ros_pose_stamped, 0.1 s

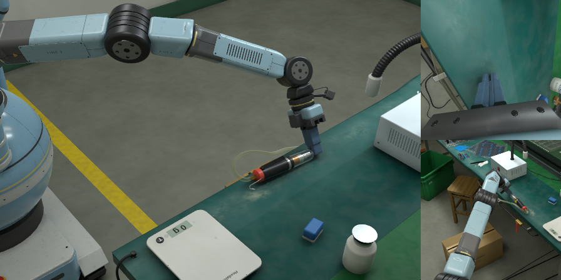R 896 667 781, 54 -6 -84, 84 -9 54, 4. Camera 1594 -306 1689, -61 52 -60, 64 77 1
pose: {position: {x: 0.8956, y: 0.6673, z: 0.7808}, orientation: {x: 0.712, y: 0.642, z: 0.189, w: 0.210}}
gripper: {position: 0.0042}

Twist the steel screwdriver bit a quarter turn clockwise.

pose: {position: {x: 0.8958, y: 0.6672, z: 0.7745}, orientation: {x: 0.706, y: 0.637, z: 0.207, w: 0.230}}
gripper: {position: 0.0000}
